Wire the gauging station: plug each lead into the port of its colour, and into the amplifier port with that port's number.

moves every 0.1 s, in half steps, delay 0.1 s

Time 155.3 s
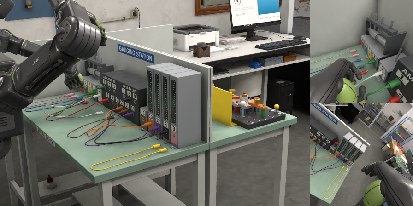C519 R443571608499600500585501553096t515488623i521606624m504606625r487607622l472604602e453552531 L414656771547586520551492415007t517469606i518437608m507457573r490460566l479461560e333589733

B500492500
L498496496502500499500 B500479500
B500464500
B500452500
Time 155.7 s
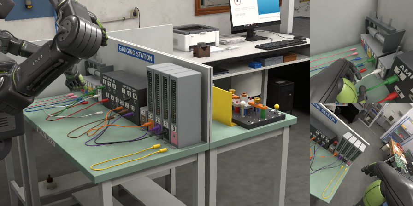C519 R445570604499600499585501553096t515488623i521606624m504606625r487607622l472604602e455552527 L416657767547586520551491415007t517469606i518437608m507457574r490460566l479461560e334589730

B500446500
B500445501
B500450501
B500458500
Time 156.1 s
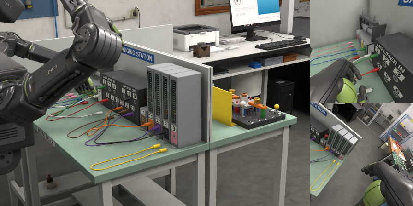C519 R459571582499600501585501553096t515488623i521606624m504606625r487607622l472604602e467553508 L430655746547586521551493415007t517469606i518437608m507457574r490460566l479461560e346589711

B500471500
B500486500
hold
hold
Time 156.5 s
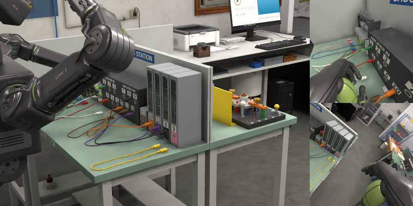C519 R465571573499600501585501553096t515488623i521606624m504606625r487607622l472604602e474552498 L435655737547586521551493415007t517469606i518437608m507457574r490460566l479461560e353589700

hold
hold
hold
L503494494
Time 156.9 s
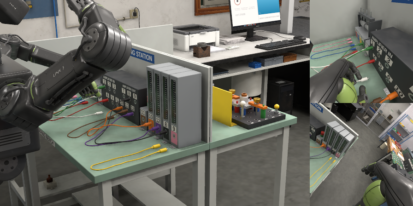C519 R463571575499600500585501553096t515488623i521606624m504606625r487607622l472604602e474552498 L434656738547586520551492415007t517469606i518437608m507457574r490460566l479461560e353589700

hold
hold
L504516491503502501500
L510536481505502502500
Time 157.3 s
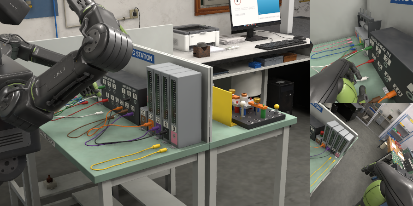C519 R464571574499600500585501553096t515488623i521606624m504606625r487607622l472604602e474552498 L435656738547586521551492415007t517469606i518437608m507457574r490460566l479461560e353589700

L514554472508502502500
L518560470509504504500
L515554476508504502500
L506540486505502502500
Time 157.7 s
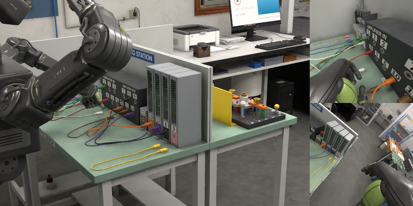C519 R464571574499600500585501553096t515488623i521606624m504606625r487607622l472604602e474552498 L438668733545586524549499413007t517469606i518437608m507457574r490460566l479461560e360593700

L501520493
hold
hold
hold
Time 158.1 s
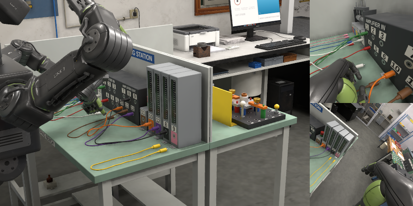C519 R464571574499600500585501553096t515488623i521606624m504606625r487607622l472604602e474552498 L438673732545586526549500413007t517469606i518437608m507457574r490460566l479461560e363595700

L508492519496498497500
L515490537494498497500
L518502534491500496500
L515516519491500496500
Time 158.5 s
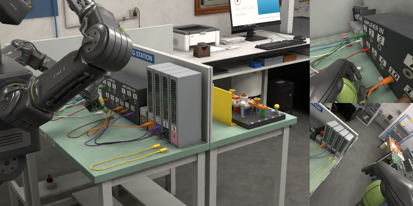C519 R464571574499600500585501553096t515488623i521606624m504606625r487607622l472604602e474552498 L441672737546586523550496413007t517469606i518437608m507457574r490460566l479461560e364595700

L511524508494500497500
L511524499496500497500
L510520488496500497500e520504499
L508516482496500497500t500500501
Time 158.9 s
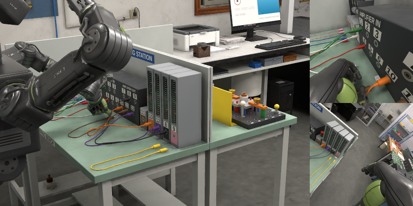C519 R464571574499600500585501553096t515488623i521606624m504606625r487607622l472604602e474552498 L444677738548585519549491414007t518469606i518437608m507457574r490460566l479461560e367597700

L508516485
L505518488
L502512495
hold
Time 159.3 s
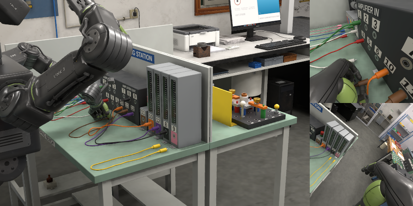C519 R464571574499600500585501553096t515488623i521606624m504606625r487607622l472604602e474552498 L445681735549585518549489414006t518468606i518437608m507457574r490460566l479461560e370598699

hold
Lt499501500
Lt499496500i501505500
hold
L499500498i501505500
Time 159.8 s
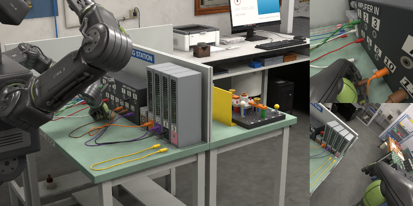C519 R464571574499600500585501553096t515488623i521606624m504606625r487607622l472604602e474552498 L445681735549585518549489414006t518468606i518437608m507457574r490460566l479461560e370599699

Lt500500499i500502499r500500499
Lt501494496i501507496m500500498r500500497l500499498
Lt501489493i502512493m500500497l501500497
Lt501487493i502512493m500500497r500500497l501500497
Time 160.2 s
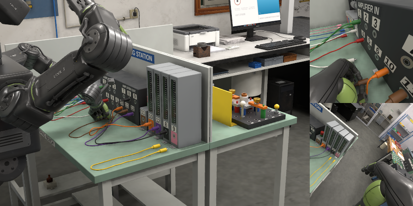C519 R464571574499600500585501553096t515488623i521606624m504606625r487607622l472604602e474552498 L445681735549585518549489414002t518466606i518441608m507457573r490460565l479461559e370599699

Lm500500497r500500497l501499497
L499496498m500500497r500500497l501499497
L493490495m500500497r500500497
L482482492i503513493m500500497r500499497l500500498
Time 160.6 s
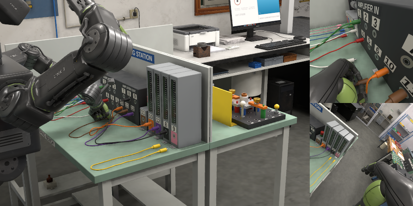C519 R464571574499600500585501553096t515488623i521606624m504606625r487607622l472604602e474552498 L445681735549585518549489414001t518465606i518442607m507457569r490460561l479460555e370599699

L465476485
L453470480m500500497r500499497l500500498
L459458483
L474450489
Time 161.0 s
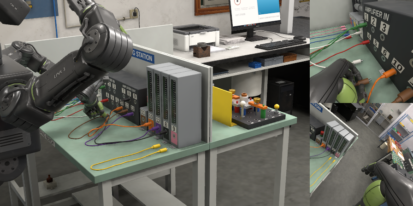C519 R464571574499600500585501553096t515488623i521606624m504606625r487607622l472604602e474552498 L439677733549585518549490414001t518465606i518442608m507457566r490459558l479460553e362597700

L490466494m500499498r500499499l500499499
hold
hold
hold
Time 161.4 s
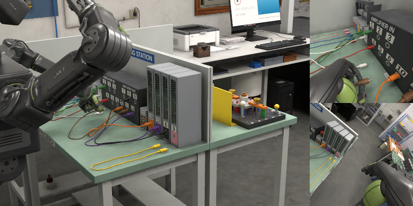C519 R464571574499600500585501553096t515488623i521606624m504606625r487607622l472604602e474552498 L435670731549585518549490414001t518465606i518442608m507456563r490458557l478459551e356594700

L503474485500498500500
L508450468
L515436451503498501500
L522438439504496503500e530474497
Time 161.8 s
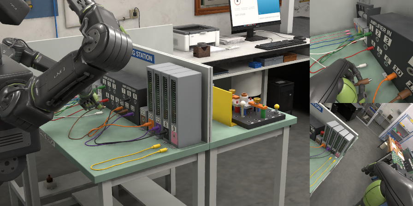C519 R464571575499600500585501553096t515488623i521606624m504606625r487607622l472604602e474552498 L436666728549585518550489414001t518465606i518442608m507456563r490458557l478459551e356593700

L532458424504496503500e554478496
L541484415504496503500e571486494
L546502412504498503500
L550506415504498503500
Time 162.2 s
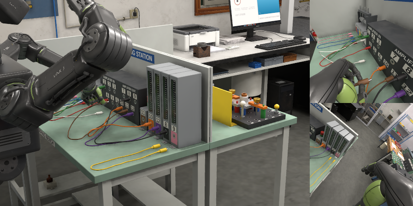C519 R464571574499600500585501553096t515488623i521606624m504606625r487607622l472604602e474552498 L443657713547586522553493415001t518465606i518442608m507456563r490458557l478459551e366588700

L551512418504496503500
L553522426
L564532450504498503500
L575538478504498503500
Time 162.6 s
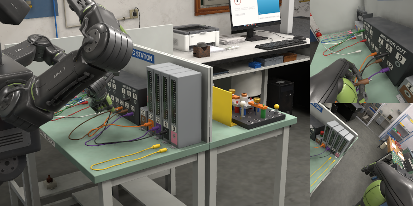C519 R464571574499600500585501553096t515488623i521606624m504606625r487607622l472604602e474552498 L454661696544586525554496416001t518465606i518442608m507456563r490458557l478459551e386590695

L577538500503498501500
L568532513503498501500
L552526520
L535520520503500501500
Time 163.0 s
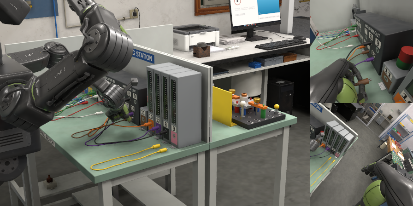C519 R464571574499600500585501553096t515488623i521606624m504606625r487607622l472604602e474552498 L470669694542586528556499417001t518465606i518442608m507456563r490458557l478459551e402597687

L518510513
hold
hold
hold
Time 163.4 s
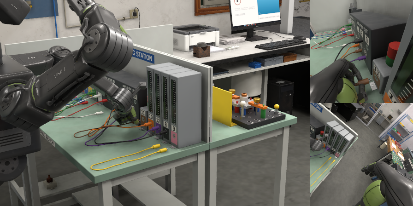C519 R464571574499600500585501553096t515488623i521606624m504606625r487607622l472604602e474552498 L475673697542586529556500417001t518465606i518442608m507456563r490458557l478459551e406600684

hold
hold
hold
L498498501
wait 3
L506496506
L514496509499498498500
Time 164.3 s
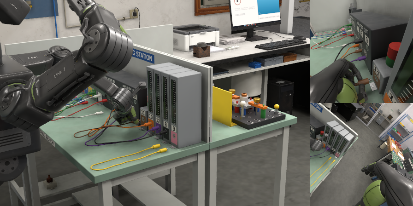C519 R464571574499600500585501553096t515488623i521606624m504606625r487607622l472604602e474552498 L475672697542586529556500417001t518465606i518442608m507456563r490458557l478459551e405600684

L514496509
L510498506
L507498505502500499500
L507498505
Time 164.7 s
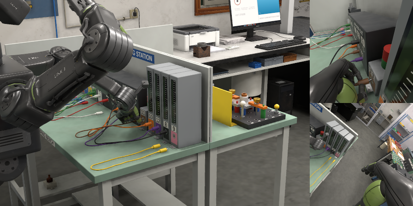C519 R464571574499600500585501553096t515488623i521606624m504606625r487607622l472604602e474552498 L478672699542586529557500418001t518465606i518442608m507456563r490458557l478459551e407600683

hold
L504498503
hold
hold
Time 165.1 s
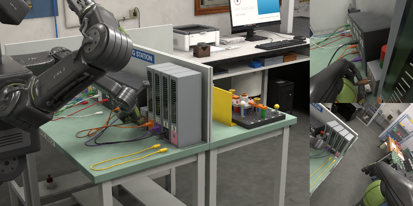C519 R464571574499600500585501553096t515488623i521606624m504606625r487607622l472604602e474552498 L479672699542586529557500418001t516465606i518442608m507456563r490458557l478459551e407600682

L505496502501500497500t503485492i503515491m500499500r499499499l500499500
L510496502t503482489i504518488
L511496503501502497500t504481489
L514494504501502497500i504519488
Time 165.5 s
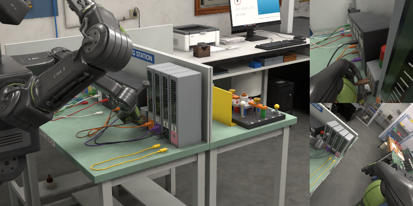C519 R464571574499600500585501553096t515488623i521606624m504606625r487607622l472604602e474552498 L479672699543585530557500418002t516465605i519442608m507455563r490457556l478458551e408601682

L514494506
L514496506
L514496506
L516494509
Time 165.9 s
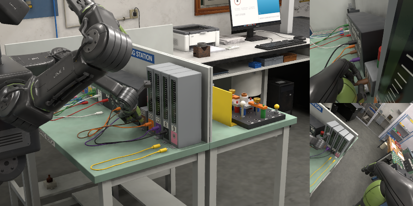C519 R463571574499600500585501553096t515488623i521606624m504606625r487607622l472604602e474552498 L480672700543585530557500418001t516464605i518441608m507455563r489457556l478458551e408601681

hold
L515496508
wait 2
L505496504500500500500t505482490
L498498501t504487493i503514491m500501503r500501502l500501501
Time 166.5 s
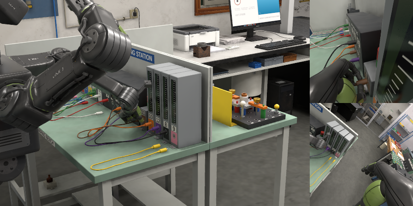C519 R463571574499600500585501553096t515488623i521606624m504606625r487607622l472604602e474552498 L481672700543585530557500418001t515464605i518441608m507455563r489457556l478458551e409601681

L498498501500498500500t503496498i501504496m500502507r500501504l501501502
L497494499t503504501i500497499m500501506r501503507l501502507
L486482491t502505502i499496500m499501508r500502507
L474468477500502500500t502505501i499496500m499500506r500501505
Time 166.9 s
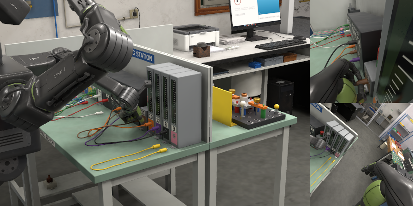C519 R464571574499600500585501553096t515488623i521606624m504606625r487607622l472604602e474552498 L481672700543585530558500419002t516465605i518440607m507457568r490459560l478460554e409601681

L480470450i500498500m500500502r500500502l500500502e501474502
L499480421498502501500t500501500m500499501r500500502
L518492402t500499500i500501500
L527500395499502503500
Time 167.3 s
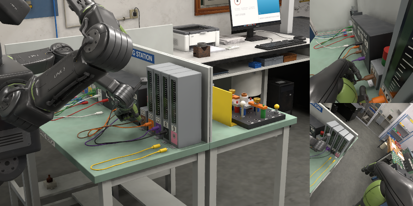C519 R464571574499600500585501553096t515488623i521606624m504606625r487607622l472604602e474552498 L478667690543585529557499418008t518469606i518437608m506457573r490460565l478461559e409596681

L532506394m500500501
L532508394500504500500
L531508397
L529510401498502501500
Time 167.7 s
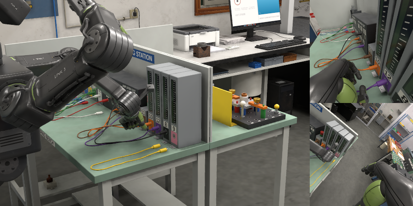C519 R464571574499600500585501553096t515488623i521606624m504606625r487607622l472604602e474552498 L484668667543586528555500417007t518469606i518437608m506456574r490460566l478461559e420599669

L523518420498502501500
L517524443e519540456
L507516471500502500500e507536478
hold
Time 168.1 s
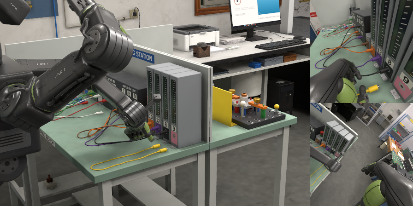C519 R464571574499600500585501553096t515488623i521606624m504606625r487607622l472604602e474552498 L490672649542586527554500416007t518469606i518437608m506456574r490460566l478461559e428605656

hold
hold
L515508510506500503500e506518481
L527520522514500509500e510536463
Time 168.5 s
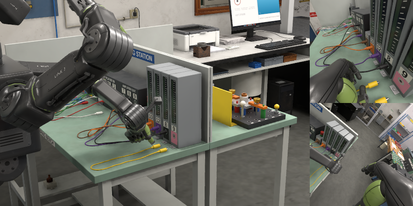C519 R464571574499600500585501553096t515488623i521606624m504606625r487607622l472604602e474552498 L490673648542587527554500416007t518469606i518437608m506456574r490460566l478461559e428607656

L524526519514500509500e507540462
L516524514509500504500e501536472
L508524507e499534480
L502522504e499528485
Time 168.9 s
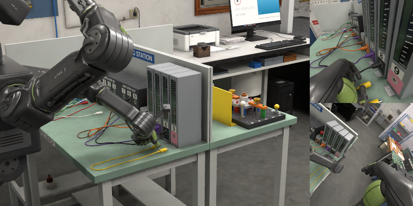C519 R464571574499600500585501553096t515488623i521606624m504606625r487607622l472604602e474552498 L495678652537586534554510416007t518469606i518437608m506456574r490460566l478461559e429615649

L498514501
hold
L498500501
hold
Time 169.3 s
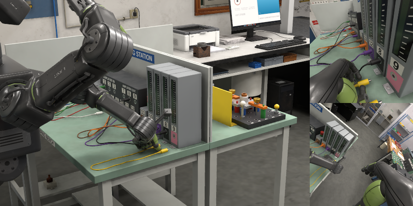C519 R464571574499600500585501553096t515488623i521606624m504606625r487607622l472604602e474552498 L496682653537586535554510416007t518468606i518437608m506456574r490460566l478461559e429619647

hold
hold
L497500499t500496500i501505500
hold
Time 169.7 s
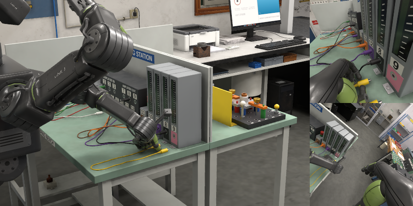C519 R464571574499600500585501553096t515488623i521606624m504606625r487607622l472604602e474552498 L496682653537586535554510416007t518468606i518437608m506456574r490460566l478461559e429619647

L498500501i500505500e497510499
L496498500t500501499i500502499
L491494496t500496497i501506497m500500498r500499498l501500499
L484486488t500491495i502510494m500500497r500500497l501500497e496502509
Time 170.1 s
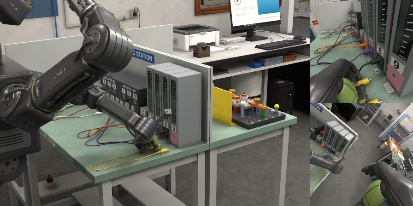C519 R464571574499600500585501553096t515488623i521606624m504606625r487607622l472604602e474552498 L495682653537586535554510416003t518466606i518441608m506456574r490460566l478461559e428620647

L472476477497500499500t501488494i502511494m500500497r500500497e493500520
L459470470t501488494i502512494m500500497r500500497l500500498
L454452482496500497500t501489495i502511495m500500497r500500497l500500498
L450438500496500497500t501488494i502512493m500500497r500500497l501499498e489452551
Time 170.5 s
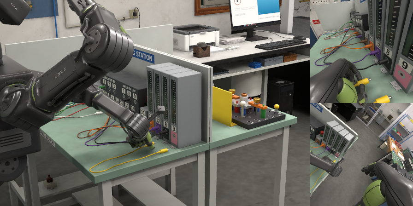C519 R464571574499600500585501553096t515488623i521606624m504606625r487607622l472604602e474552498 L489677647538586533553509416001t518465606i518442608m506456570r490460562l479460556e427619651

L435442528495500498500m500500497r500500497l501499498e479430570
L422456549m500500497r500499497l500499498e466422580
L413462558495500498500m500500497l500500498e457416577
Re502504499 L410462560495498498500e450408572
